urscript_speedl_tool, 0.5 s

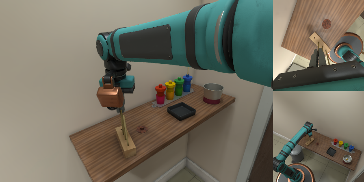R -76 305 507, 0 100 0, 99 0 -15, 4. Base. Camera 458, -2 42 91, 100 6 0

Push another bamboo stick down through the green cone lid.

speedl(in_tool([0.046, 0.027, -0.130, 0.00, 0.00, 0.10]), a=5)
rq_move(255)
set_base([0.000, 0.000, 0.000])
